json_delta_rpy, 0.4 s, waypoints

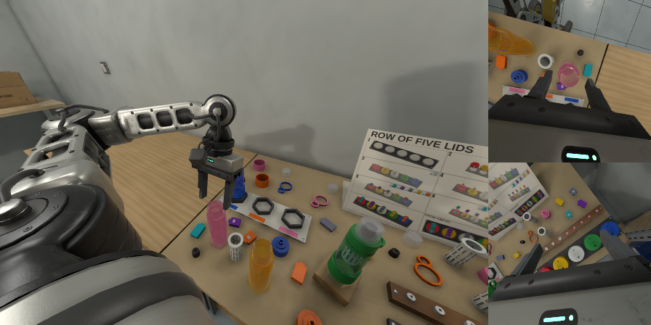R 461 -359 1109, 49 -9 -87, -17 -99 0, 110. L 258 315 982, -25 -7 -97, -26 97 0, 63. Base. Head 44 33. Camera 103 62 1277, 60 58 -55, 70 -71 0

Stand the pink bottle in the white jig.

{"left": {"position": {"x": -0.2, "y": 0.0, "z": -33.2}, "rotation": {"roll": 0.0, "pitch": 0.1, "yaw": 0.0}}}
